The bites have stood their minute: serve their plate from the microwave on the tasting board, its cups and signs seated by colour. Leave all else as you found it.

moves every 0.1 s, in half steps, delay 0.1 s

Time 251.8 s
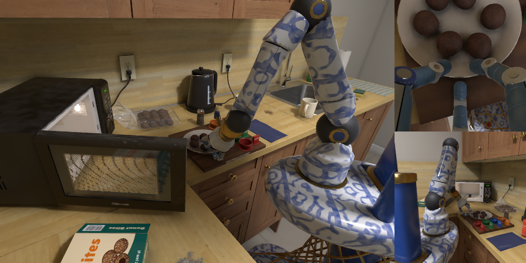C530 R522624432480579558595531491026t500479646i518511647m481511647e574504409

R501452451506494501500t500506498i492495497m508496497
R492452433512488502500t500501500i498499500m502499500
R483452417518484503500t500506498i492495496m508495496
R476452408522480504500t500498501i503501501m498501501
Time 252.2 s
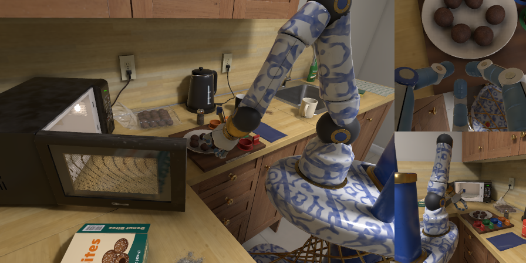C530 R521613418473573562594533501016t500483645i514508645m486508645e579500402

R475452404522478504500
R475452402522478504500
R477452402524478504500
R477452402524478504500m499501501e467516469
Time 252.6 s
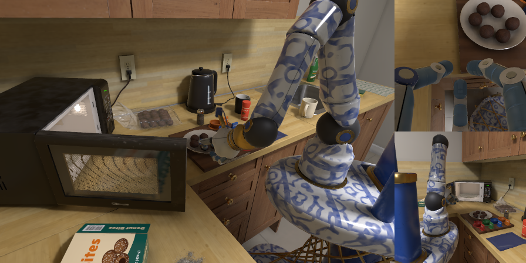C530 R517603400461563567592535520021t500481646i516509646m485509646e578501396

R478456400522478504500e465518469
R482460397519478506500
R487466394517476505500
R491470395515476505500
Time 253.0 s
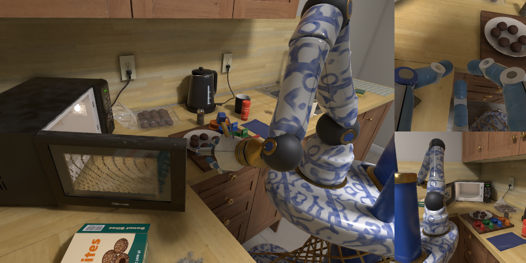C530 R513593377448551569585533540022t500481646i517509646m484510647e572504388

R487474396513476505500
R478478400511476504500
R456484421508484503500
R434490449504492503500
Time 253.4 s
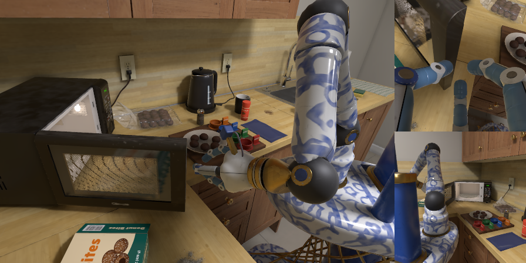C530 R507587353435543563576531557022t500481646i517509646m484510647e565511376

R424496484
R428500513
R459500557500496502500e499490540
R490500596500494500500
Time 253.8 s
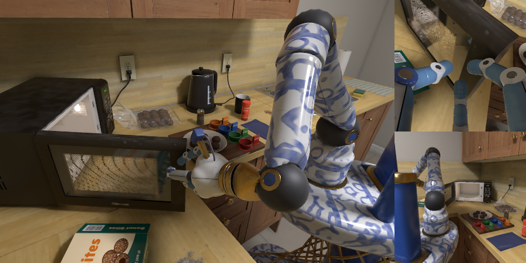C530 R494587353434542562575530558022t500481646i516509646m484510647e560514376

R501500618505488495500
R499500618512480490500
R491502614517476487500
R486502611517476485500
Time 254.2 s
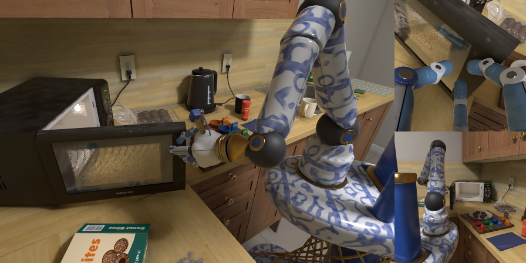C530 R492587380428541556567521571022t500481646i516509646m484510647e572504392

R478502610519476483500
R470502608519474485500
R460504605519474485500
R453504601521474486500
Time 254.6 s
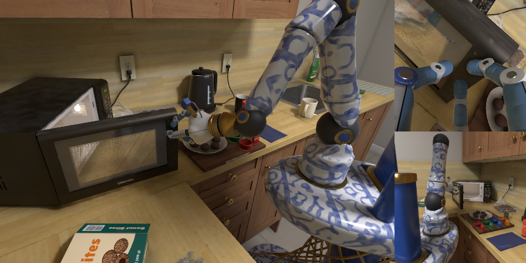C530 R485588404423542548554502584022t500481646i516509646m484510647e581500400

R445504598521472488500
R437504596520472490500
R430504591520472490500
R425504584522472490500
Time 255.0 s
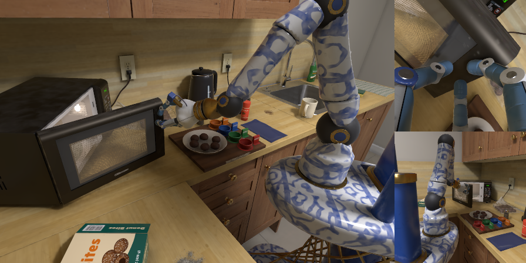C530 R471589424418543538535483592022t500481646i516509646m484510647e577502408

R418502578522472492500e459528557
R413502575522474492500e454534561
R408502570524474492500e453542556
R401502561523472494500e449548554
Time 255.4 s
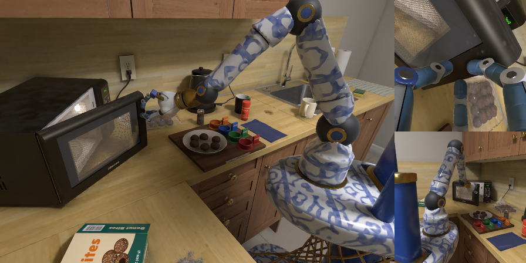C530 R455590438415543531517467593022t500481646i516509646m484510647e570507417

R399500550519474495500
R396500544514476499500
R404500533508482501500
R418498525502486502500
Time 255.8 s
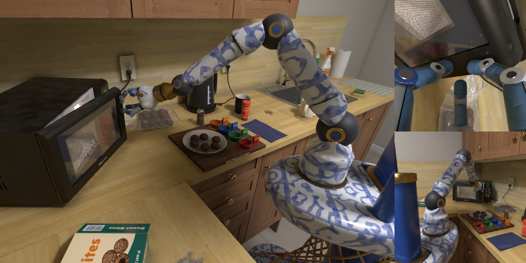C530 R433591449412543520499455589022t500481646i516509646m484510647e559518427

R439496511500490502500
R460496507
R469498502500496502500
R471500501500496502500
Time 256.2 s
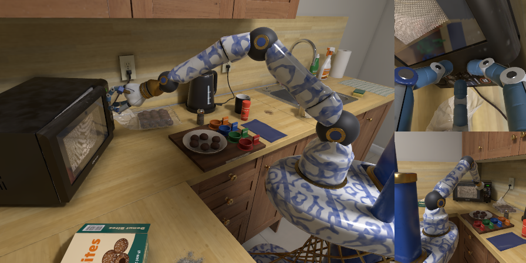C530 R421591451411543515493455589022t500481646i517509646m484510647e550529432

R471498503
R475498502500498502500
R484500501i502502502
R492502501500498500500
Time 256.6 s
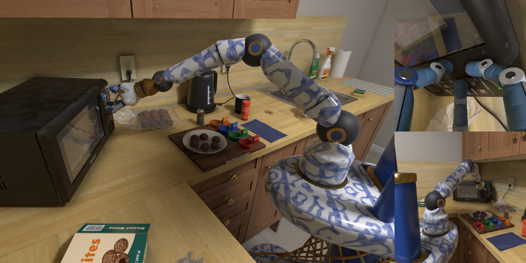C530 R416591452410543513492455589020t500481646i514508645m484510647e547533432

Ri503502502
Ri504502502
R500500500t500497500i508504502m497501500
R516498499t500492500i514507502m492504500
R539494499t500492500i516508502
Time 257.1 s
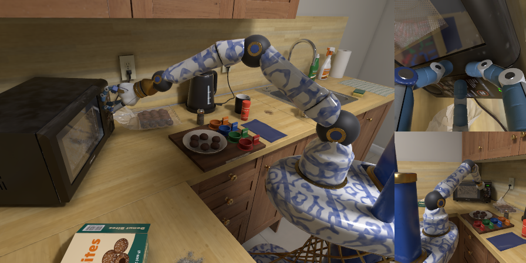C530 R417591452410543513491455589024t500479646i516510646m482510647e549532433

R565490500i509505501
R581488503i501500500
R585488502i497498499
R579490500
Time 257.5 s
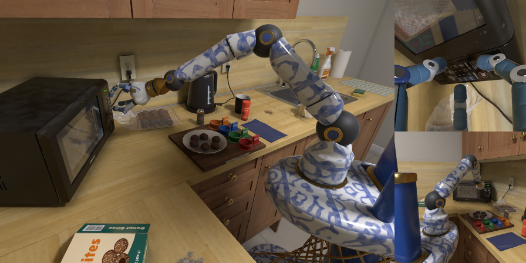C530 R429589452410542513492455589042t500472646i528516647m476514647e558524437

R563492499
R545496500
R524498500
hold
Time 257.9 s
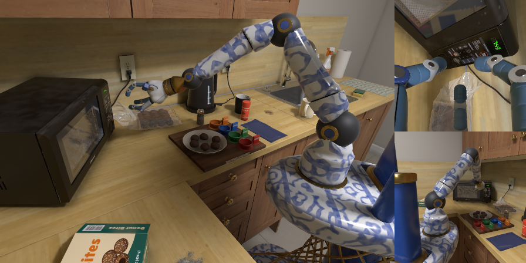C530 R444587452410542513491455589040t500472646i525514647m476514647e570517440

hold
hold
hold
hold
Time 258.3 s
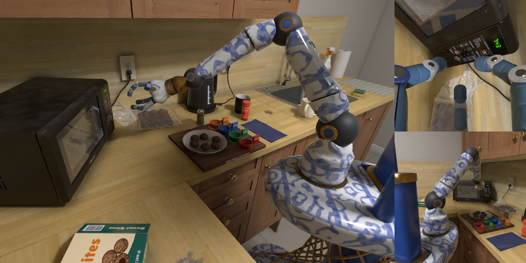C530 R444587452410542513491455589040t500472646i525514647m476514647e570517440

hold
hold
hold
hold
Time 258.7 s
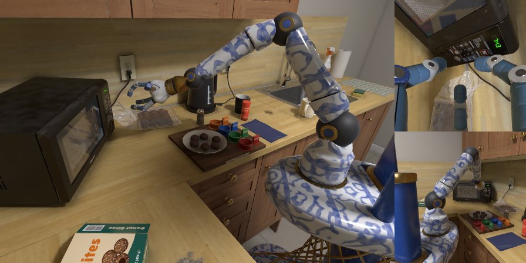C530 R444587452410542513491455589040t500472646i525514647m476514647e570517440

hold
hold
hold
hold
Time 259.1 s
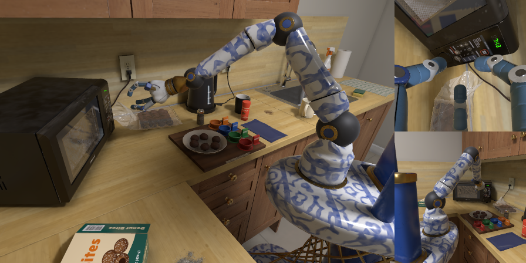C530 R444587452410542513491455589040t500472646i525514647m476514647e570517440

hold
hold
hold
hold
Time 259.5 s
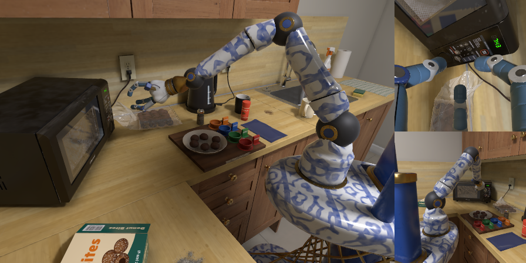C530 R444587452410542513491455589040t500472646i525514647m476514647e570517440

done
